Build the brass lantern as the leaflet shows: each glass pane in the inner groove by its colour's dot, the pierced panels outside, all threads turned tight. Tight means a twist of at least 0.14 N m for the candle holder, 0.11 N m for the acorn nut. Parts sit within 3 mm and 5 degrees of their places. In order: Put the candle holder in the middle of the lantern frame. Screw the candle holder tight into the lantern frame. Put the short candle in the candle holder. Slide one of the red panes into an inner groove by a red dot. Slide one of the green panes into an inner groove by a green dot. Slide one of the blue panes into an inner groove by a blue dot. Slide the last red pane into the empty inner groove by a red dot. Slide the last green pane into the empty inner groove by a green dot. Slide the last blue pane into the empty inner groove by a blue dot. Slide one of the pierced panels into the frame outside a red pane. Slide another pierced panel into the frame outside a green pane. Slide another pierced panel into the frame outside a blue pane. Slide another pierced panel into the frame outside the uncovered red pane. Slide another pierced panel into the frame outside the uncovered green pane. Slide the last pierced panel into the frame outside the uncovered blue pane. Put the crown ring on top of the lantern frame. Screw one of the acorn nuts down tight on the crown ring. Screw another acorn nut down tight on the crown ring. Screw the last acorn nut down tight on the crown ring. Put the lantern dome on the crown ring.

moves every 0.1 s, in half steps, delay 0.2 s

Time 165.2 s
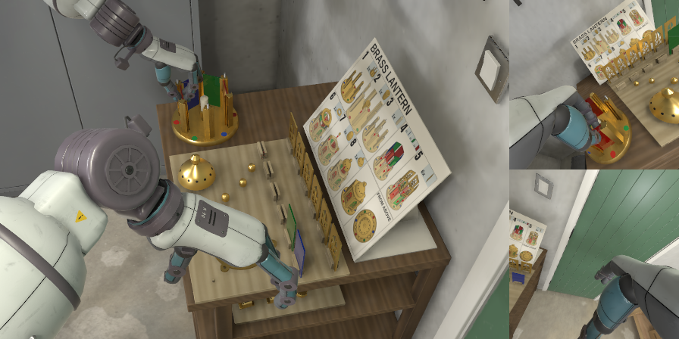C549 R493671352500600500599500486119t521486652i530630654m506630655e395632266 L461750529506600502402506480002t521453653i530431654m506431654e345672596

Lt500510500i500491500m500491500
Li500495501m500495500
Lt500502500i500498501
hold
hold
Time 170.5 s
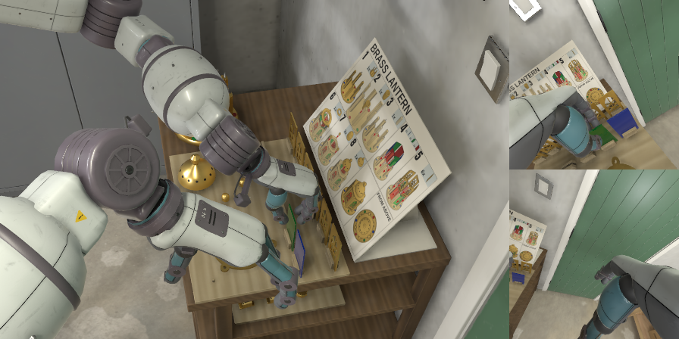C549 R493671352500600500599500486119t521486652i530630654m506630655e395632266 L525751438505600500402505479013t521459653i530427655m506425654e427691525

Lt500496500i500506499m500505500
Lt500496500i500504500m500505500
Lt500496500m500505500
Lt500496499i500502499m500501499
Lt501488496i500508496m500502498
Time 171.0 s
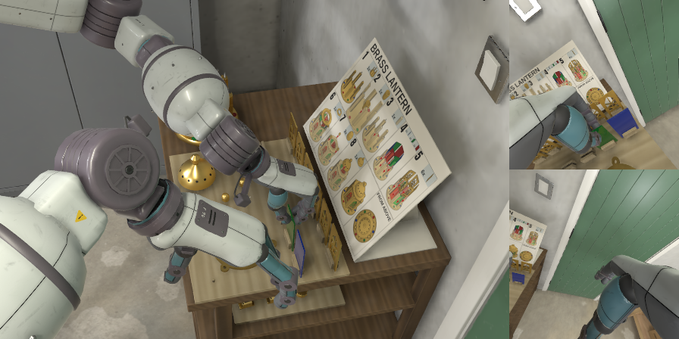C549 R493671352500600500599500486119t521486652i530630654m506630655e395632266 L525751438505600500402505479001t521455653i530434655m506433655e427691525

Lt502480492i499513494m500505497
Lt503479492i499514494m501506497
Lt503479492i499516494m501508497
hold
hold
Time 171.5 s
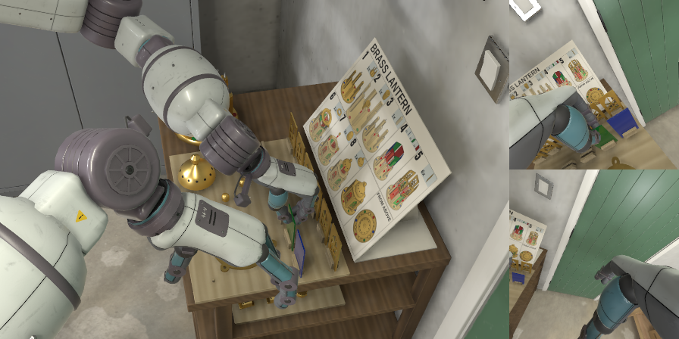C549 R493671352500600500599500486119t521486652i530630654m506630655e395632266 L525751438505600500402505479000t521452652i529435654m506433654e427691525

hold
L500486500e505486503
L500468500e509480505
L502452500e509476506
L498446498e509476506
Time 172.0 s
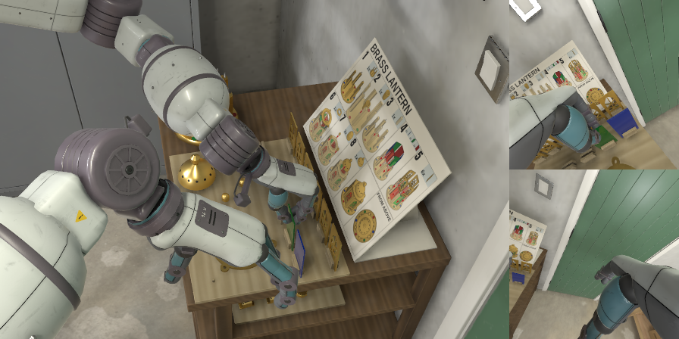C549 R493671352500600500599500486119t521486652i530630654m506630655e395632266 L525749438505600501402505479000t521453653i529435655m506434654e428689526

L500428500e512468508
L498420502e512462508
L492428512500496502500e508466513
L486436525500490502500e501472520
L473462543502484502500e493486530
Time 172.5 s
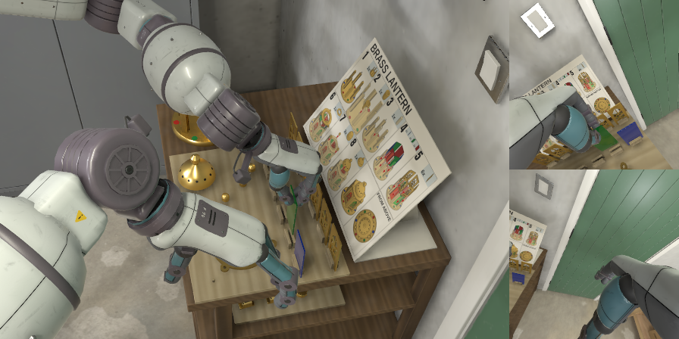C549 R493671352500600500599500486119t521486652i530630654m506630655e395632266 L525731438505600500402505478000t521452653i529435655m506434654e430680529

L463476557502478500500e484494537
L454492573502474502500e475502545
L449494582504470501500e472502548
L446496587505468503500e470504548
L444496587505468503500e468504546
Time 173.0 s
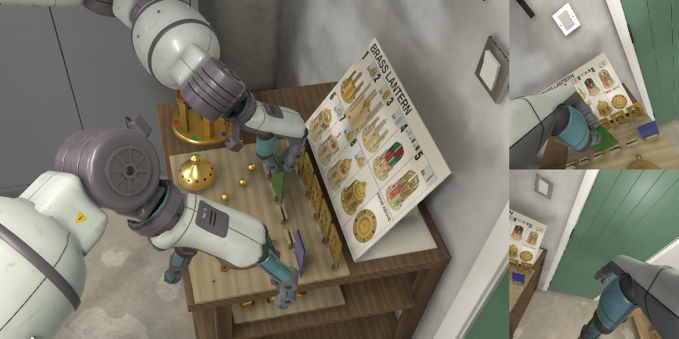C549 R493671352500600500599500486119t521486652i530630654m506630655e395632266 L515723453505600502408505460000t521452653i529435655m506434654e425679540

L446496587505468503500e466504547
L446496587505468503500e465504545
L444498587505468505500e465504543
L445496589505468505500e468484548
L446494589505468505500e473448555
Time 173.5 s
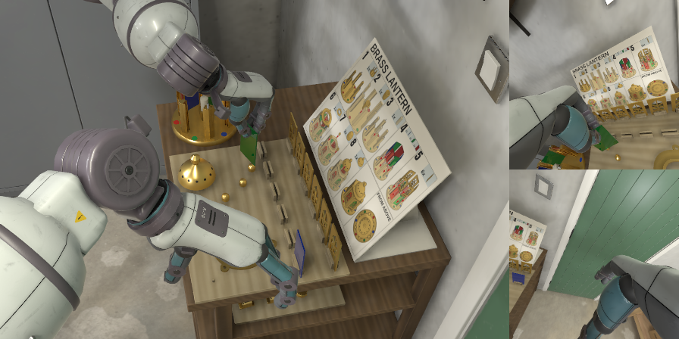C549 R493671352500600500599500486119t521486652i530630654m506630655e395632266 L498721479501600506426505433000t521452653i529435655m506434654e415681554

L446494589505468505500e476422559
L446494589505466505500e475412557
L445496589503466506500e473414553
L448498584503470506500e470414550
L453498579503472504500e471416542
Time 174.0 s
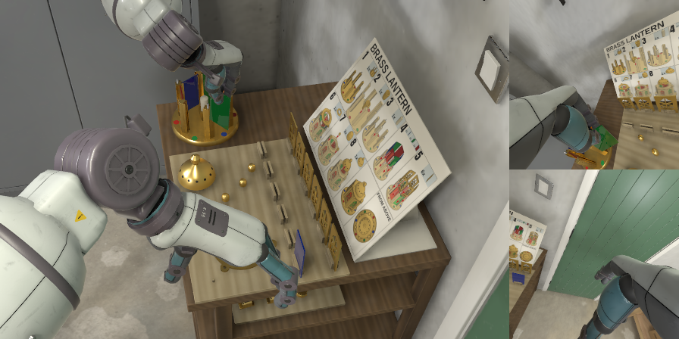C549 R493671352500600500599500486119t521486652i530630654m506630655e395632266 L483720503497600509449506414000t521452653i529435655m506434654e406662569

L461498566501476504500e475430531
L468500550501480504500e481448522
L482502534501486504500e490466512
L491504520e495478505
L495504509500498502500e498488500
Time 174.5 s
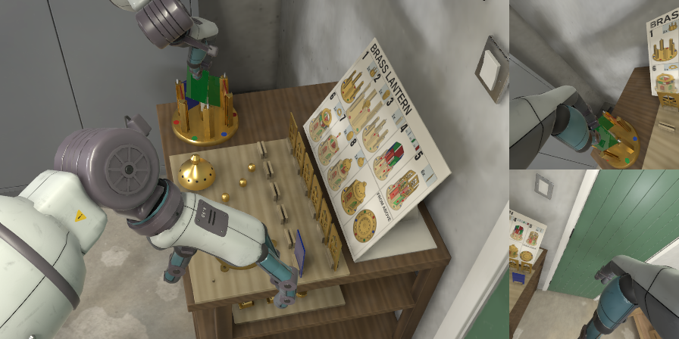C549 R493671352500600500599500486119t521486652i530630654m506630655e395632266 L473720518493599509466506406000t521452653i529435655m506434654e400646577

hold
hold
hold
L502506500500494500500e507496495
L502514500502490500500e513492492
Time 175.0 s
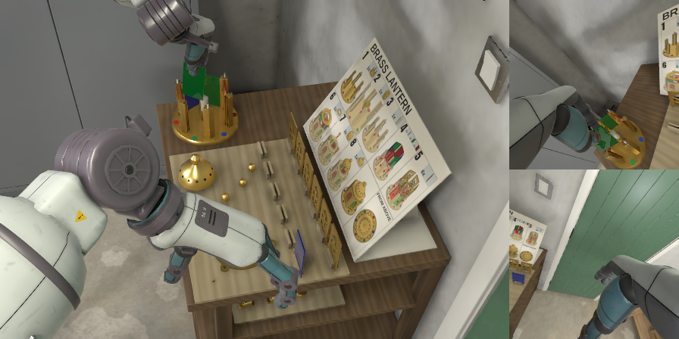C549 R493671352500600500599500486119t521486652i530630654m506630655e395632266 L472720520492599508469506405000t521452653i529435655m506434654e399644578

L502518500502492498500e513492492
L502516498e509490494
L502510500500498500500e507484495
L502504500e507480495
L502506500e507482495
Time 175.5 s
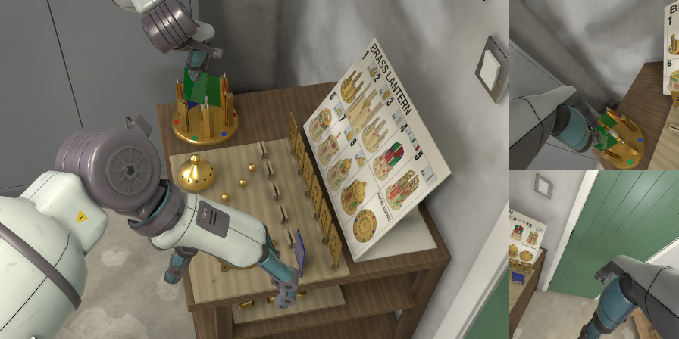C549 R493671352500600500599500486119t521486652i530630654m506630655e395632266 L473724520492599509474506404000t521452653i529435655m506434654e402642576

L504506499e507484495
L506502499e507480493
L504504497e507480493
L502506498i499516493m500506497e509482492
L504506499e509484494
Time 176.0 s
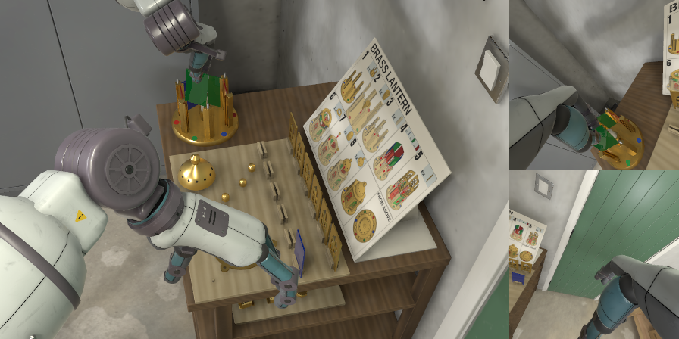C549 R493671352500600500599500486119t521486652i530630654m506630655e395632266 L474725519492599509474506404000t521452653i529435655m506434654e405637574

L502506500e506490497
L502506500
L500504500
hold
hold
